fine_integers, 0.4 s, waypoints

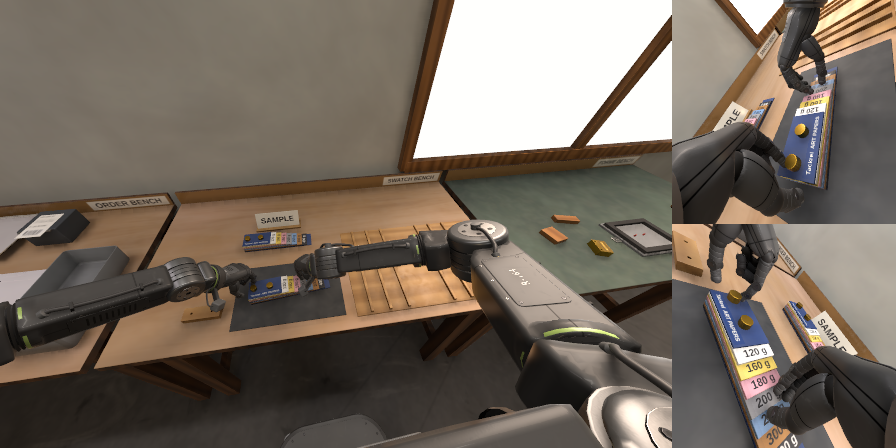R 506 14 29, 1 2 -100, 84 55 2, 14, tips 13 26 105, 18 52 106, 3 52 106, -11 54 102, -23 55 92. L 491 179 46, 0 0 -100, -74 67 0, 16, tips 13 -20 105, 12 -60 106, 6 -36 63, -8 -34 55, -18 -33 50. Base. Camera 130 -14 625, 70 -12 -70, -17 -98 0
50557,1383,2913,14954,27589,392,1387,1269,2583,10459,1767,5212,10633,326,5248,10595,-1085,5361,10243,-2337,5504,9192,49090,17888,4635,-12784,28691,28,1597,1253,-1963,10465,1241,-6032,10590,550,-3608,6255,-804,-3403,5497,-1828,-3292,4987,0,0,0

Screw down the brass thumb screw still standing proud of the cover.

50497,1182,1655,15005,27630,19,2058,1268,2672,10407,1767,6212,10733,320,5646,10779,-1087,5355,10246,-2328,5490,9190,49098,14512,4510,-12784,28735,41,1410,1274,-1901,10466,1278,-5574,10521,547,-3588,6221,-804,-3401,5473,-1821,-3266,5010,1,5,0
